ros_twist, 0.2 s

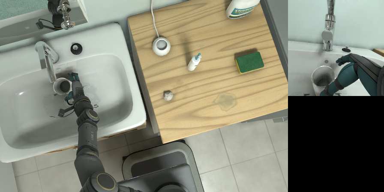R 588 273 825, 34 53 -78, 90 -41 12, 81, tips 13 -10 103, 18 89 104, 3 89 106. Camera 308 26 2039, 13 -3 -99, -27 -96 -1

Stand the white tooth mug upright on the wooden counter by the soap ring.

twist: {linear: {x: 0.040, y: 0.066, z: -0.094}, angular: {x: 0.00, y: 0.00, z: 0.00}}
gripper: {position: 0.081}
thumb: {thumb_x: 0.000, thumb_y: 0.000, thumb_z: 0.000}
index: {index_x: 0.000, index_y: 0.000, index_z: 0.000}
middle: {middle_x: 0.000, middle_y: 0.000, middle_z: 0.000}
